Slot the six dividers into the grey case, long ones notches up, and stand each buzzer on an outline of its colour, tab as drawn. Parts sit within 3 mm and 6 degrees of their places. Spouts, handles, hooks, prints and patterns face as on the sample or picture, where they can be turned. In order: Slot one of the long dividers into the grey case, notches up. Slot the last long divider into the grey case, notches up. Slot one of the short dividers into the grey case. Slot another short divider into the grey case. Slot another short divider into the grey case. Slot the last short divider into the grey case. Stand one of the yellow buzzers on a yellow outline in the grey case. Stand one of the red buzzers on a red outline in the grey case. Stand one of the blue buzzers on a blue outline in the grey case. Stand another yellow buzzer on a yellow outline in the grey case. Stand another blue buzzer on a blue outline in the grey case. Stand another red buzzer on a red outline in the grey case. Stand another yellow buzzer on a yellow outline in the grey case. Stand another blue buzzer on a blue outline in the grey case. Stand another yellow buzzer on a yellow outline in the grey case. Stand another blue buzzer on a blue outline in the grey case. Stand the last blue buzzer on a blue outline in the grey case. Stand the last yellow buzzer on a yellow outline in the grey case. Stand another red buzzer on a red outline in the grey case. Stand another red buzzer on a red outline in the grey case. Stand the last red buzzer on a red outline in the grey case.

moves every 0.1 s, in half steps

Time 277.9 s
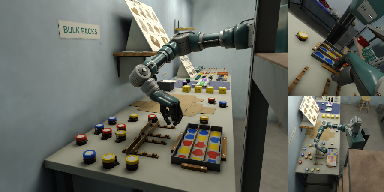C513 R522576455511599496592488462012t515533624i524560626m506560625r490540566l479539559e545501516

R412500588502496505500
R429506572
R449514552502498504500
R472516526
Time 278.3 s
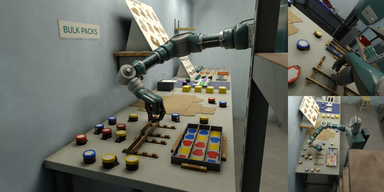C513 R508578469509600496592490463012t515533624i524560626m506560625r490540566l479539559e544503515

R491510509
R502506499
hold
R501500497
hold
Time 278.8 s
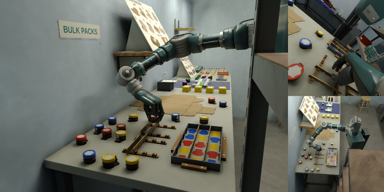C513 R508579469509600497593491463012t515533624i524560626m506560625r490540566l479539559e544503514

R501500497
R503508497
R503516497
R501520497
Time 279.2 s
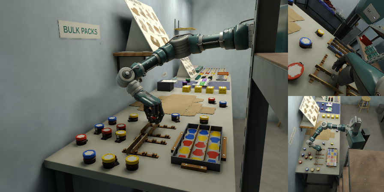C513 R508581469509600497593491463012t515533624i524560626m506560625r490540566l479539559e543504513

R501520497501500502500
R501518497
R504516498
R504512498
